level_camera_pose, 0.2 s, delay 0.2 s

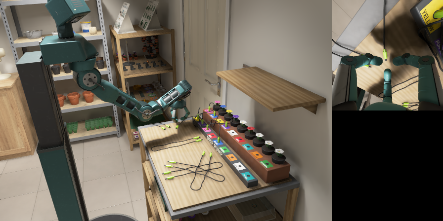R 32 744 1426, 0 100 -1, 57 0 -82, 26, tips 0 -22 137, 19 11 136, -18 10 136. Base. Camera 808, -2 43 90, 100 5 0
R508686607500600499557500418026t500500500i500500500m500500500 B500500500

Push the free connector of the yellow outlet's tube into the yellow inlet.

R509695610500600499577499437026
